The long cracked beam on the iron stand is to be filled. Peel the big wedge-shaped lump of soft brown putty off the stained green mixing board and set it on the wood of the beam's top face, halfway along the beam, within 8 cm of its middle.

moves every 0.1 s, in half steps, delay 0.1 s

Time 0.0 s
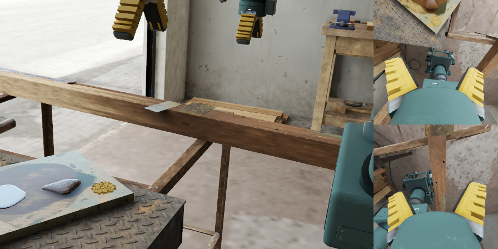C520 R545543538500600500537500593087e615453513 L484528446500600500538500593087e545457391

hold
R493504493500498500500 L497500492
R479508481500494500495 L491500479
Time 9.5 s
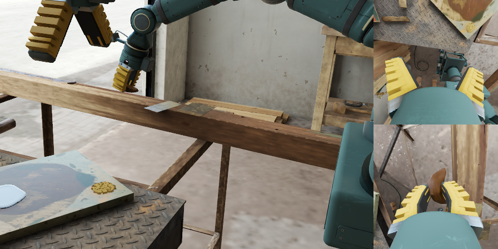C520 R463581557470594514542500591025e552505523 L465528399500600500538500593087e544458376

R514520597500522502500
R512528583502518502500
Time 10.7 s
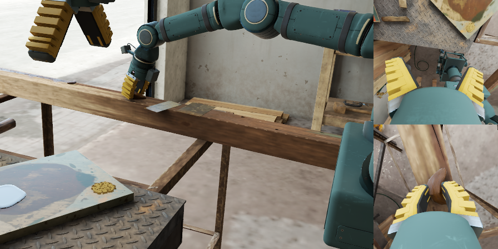C520 R467594580472594519555500583025e551527529 L465528399500600500538500593087e544458376

R500502500500500500540
R500502500500500500540
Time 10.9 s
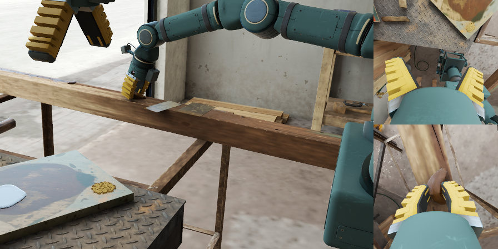C520 R467594580472594519555500583025e551527529 L465528399500600500538500593087e544458376

R500500500500500500540
R500500500500500500540
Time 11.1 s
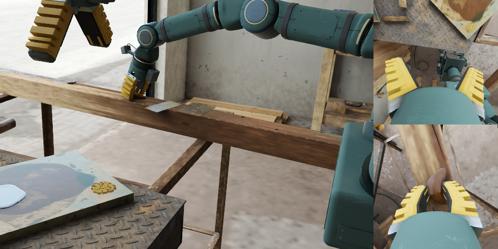C520 R467595580472594519555500583038e551527529 L465528399500600500538500593087e544458376

R500500500500500500537
hold
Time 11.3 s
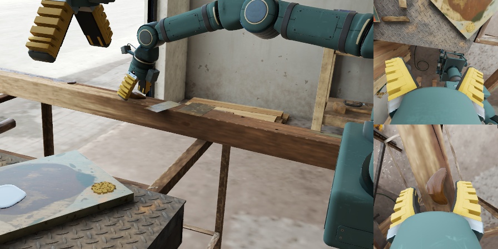C520 R467595580472594519555500583067e551527529 L465528399500600500538500593087e544458376

hold
hold
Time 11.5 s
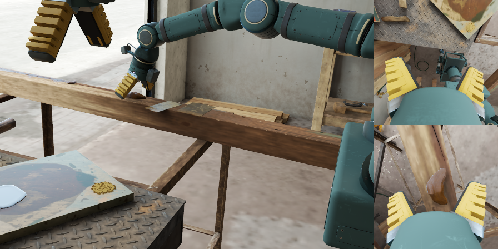C520 R467595580472594519555500583087e551527529 L465528399500600500538500593087e544458376

R500492500
R500478500
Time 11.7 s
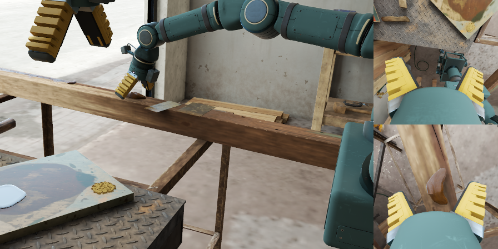C520 R467594580472594519555500583087e551527529 L465528399500600500538500593087e544458376

R504460497
R511446492
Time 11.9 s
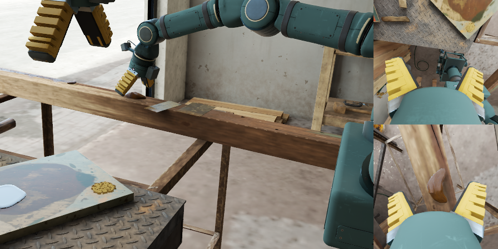C520 R467591580472594519555500583087e551525530 L465529399500600500538500593087e544458376

R520432487
R529424480
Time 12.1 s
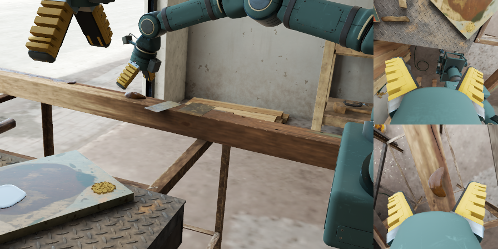C520 R468585579472594519555499583087e553519530 L465529399500600500538500593087e544458376

R537426476e543404502
R541438474498500500500
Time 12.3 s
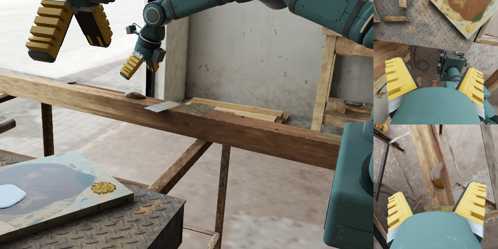C520 R473575576471594520555499583087e558503530 L465529399500600500538500593087e544458376

R537454476
R525468480
